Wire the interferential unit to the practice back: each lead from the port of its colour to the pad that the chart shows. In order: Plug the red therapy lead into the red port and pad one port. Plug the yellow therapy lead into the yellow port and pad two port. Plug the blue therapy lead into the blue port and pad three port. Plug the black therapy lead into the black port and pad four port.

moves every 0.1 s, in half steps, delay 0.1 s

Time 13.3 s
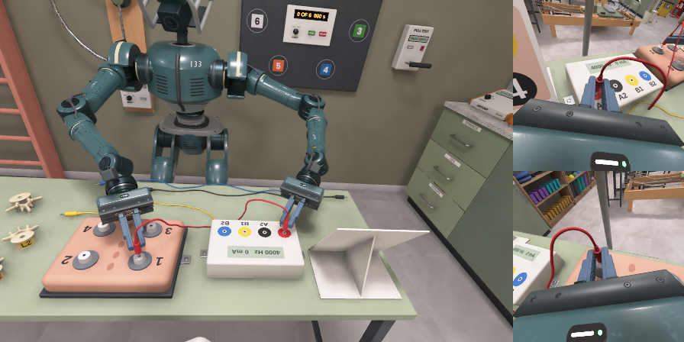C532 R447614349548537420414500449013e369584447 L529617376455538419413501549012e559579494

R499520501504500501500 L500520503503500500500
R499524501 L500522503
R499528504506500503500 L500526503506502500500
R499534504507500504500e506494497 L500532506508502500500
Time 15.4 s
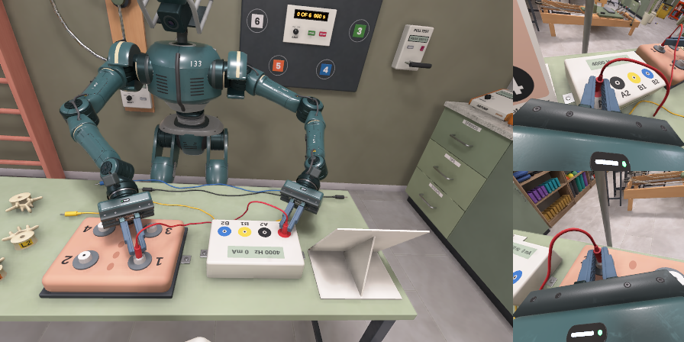C532 R447617349547538421414500449013e371585447 L529620376454537419413499549012e558582493

R497556506513500507500 L499552507
R497562506514500508500 L499560507516502498500
R497566506 L499562507
R497564506
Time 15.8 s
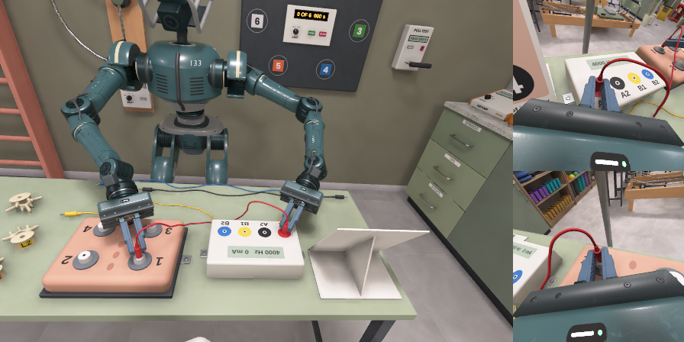C532 R447617349548537421414500448013e372585447 L530620376455536419412498548012e558582492

R499548504513502507500 L499546504513502496500
R500530503507502504500 L499530504507502496500
R500518503504502504500 L500520503504502496500
R499508501503500503500 L499510501504502496500
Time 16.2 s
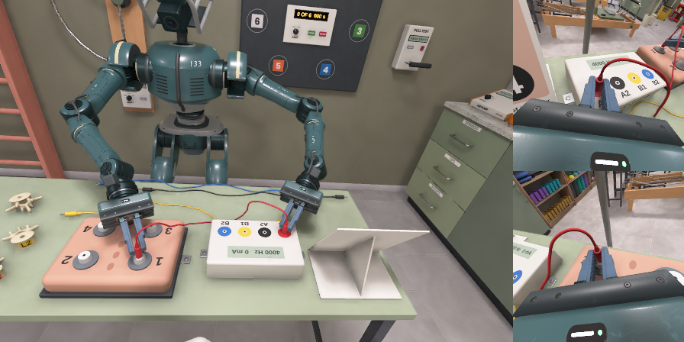C532 R447617349548537420414500449013e371586448 L529620376455536418412499548012e558582493

R500506500 L499508501
R501506501501500501500 L500508503503502497500
hold
hold
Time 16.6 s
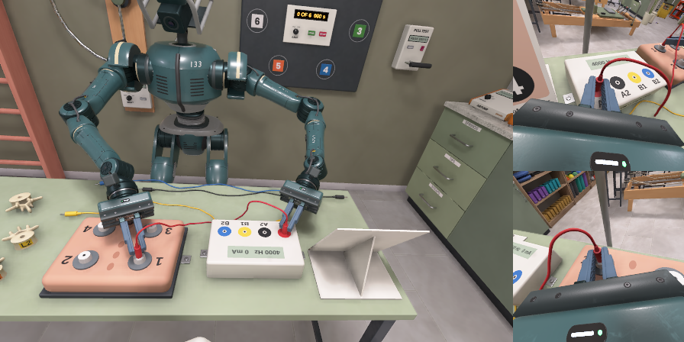C532 R447617349547537420414500449013e370586448 L529620376455537419413500549012e558582493

R499506501501500501511 L500508503503500500511
hold
hold
hold
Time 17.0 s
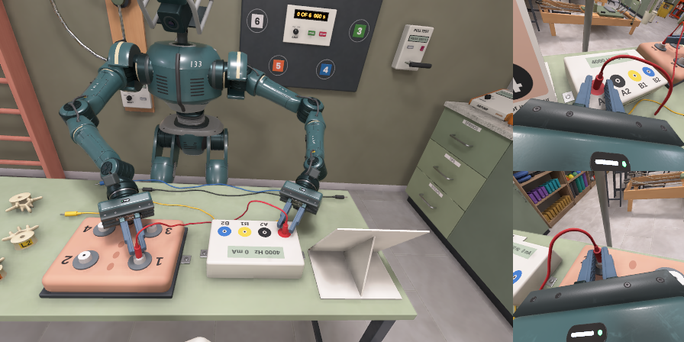C532 R447617349547537420414500449013e370587448 L529621377455537419413500549023e558582494

hold
hold
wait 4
R503502500
hold
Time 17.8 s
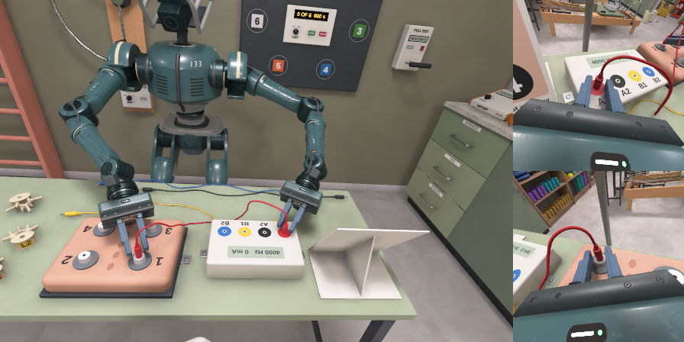C532 R446618349547538420414500449024e370587448 L529620377455538419413500549023e558581493

R501502501
hold
hold
R497498506503496503500 L501500501503502497500
R492494511504494510500e482466493 L501498504507504493500e501474493
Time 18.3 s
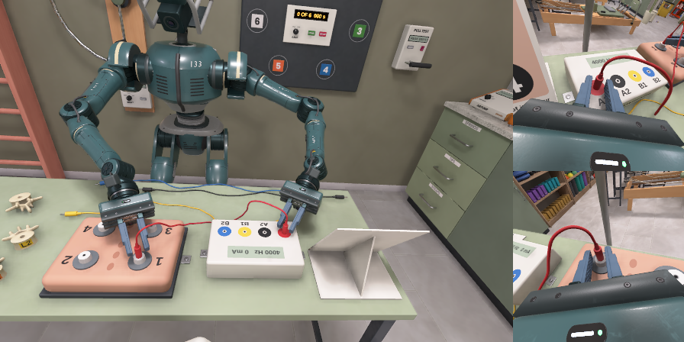C532 R447618349547538420414500449024e370587448 L529620377455538419413500549023e558581493

R482490521507490518500 L506494508511506486500
R472490531510484524500 L509494514517508480500
R461490540513482527500 L509496520521510479500
R454490544515480531500 L510494521522510477500
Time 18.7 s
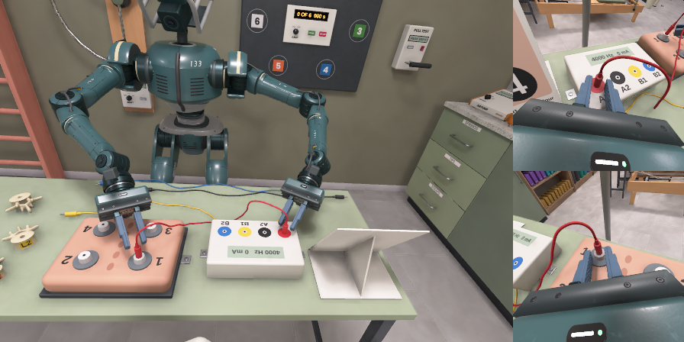C532 R443616354548547426419493442024e364577446 L530620378455548424415504552023e559574492

R451494544515480531500 L512494522522510477500
R450496543515480531500 L510494524522508477500
R450498543515480531500 L507496524522508477500
R448498542515480531500 L507496524522510477500
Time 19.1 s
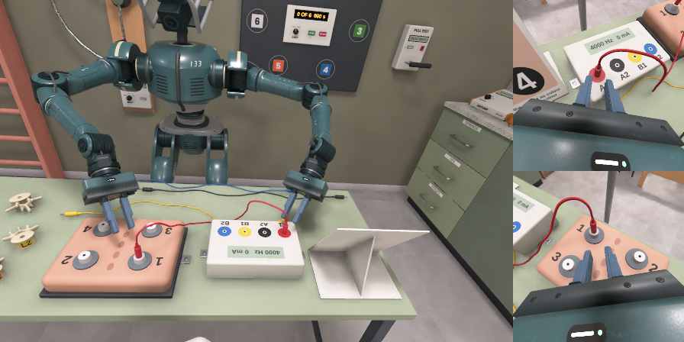C532 R433615363545564438430482431024e354565447 L532619383460566437420508559023e559566491

R447500540515480531500 L506498525522510477500
R445502539515480531500 L506500525524510476500
R444502537515480531500 L503500525522510477500
R445504536516480529500 L502502524522510477500
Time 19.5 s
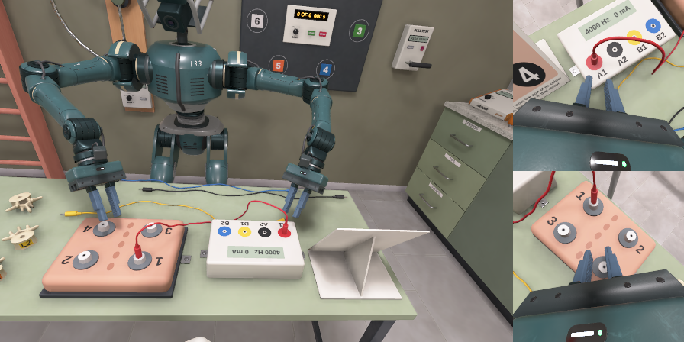C532 R422615372537579451446475419024e348560450 L534618389469582451426511566023e558561489

R445506536515480531500 L499506524521510476500
R445508536515480531500 L496510524521510476500
R444508535515480531500 L495512523522510477500
R444510535515480531500 L493512521522508477500
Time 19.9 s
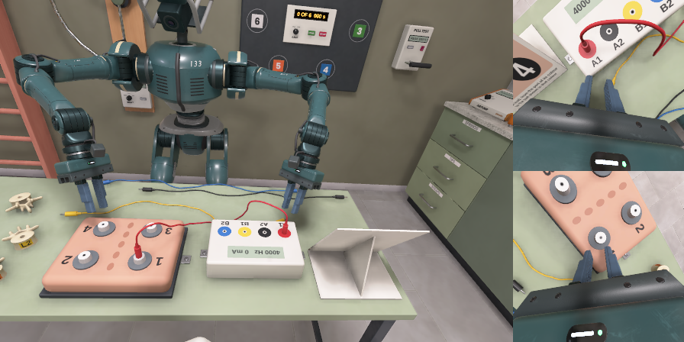C532 R410616379524590464465474410024e344556451 L534619394481593467433512573023e556557485

R444514535515482531500e494480506 L493514518522508477500
R444514532513482530500 L492516517522510477500
R444516532513480530500 L490518513522510477500
R444518532515480531500 L489520511522510477500
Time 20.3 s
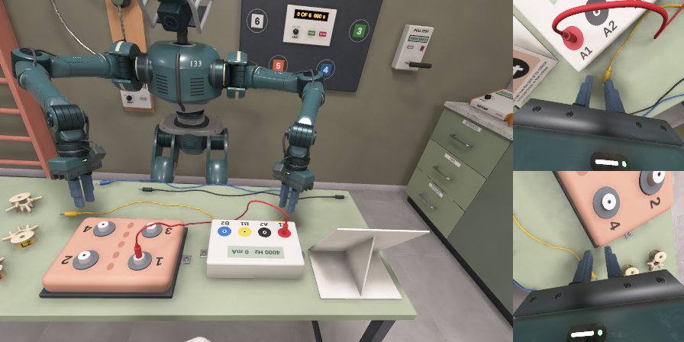C532 R398618386507597475484477404024e343552453 L532623398496599484439511579023e551555479

R445522530515480531500 L490522510521510476500e458492457
R449526529515480531500 L492522509521510476500
R455530526515480531500 L493520507522510477500
R462532522513480530500 L494520506522508477500
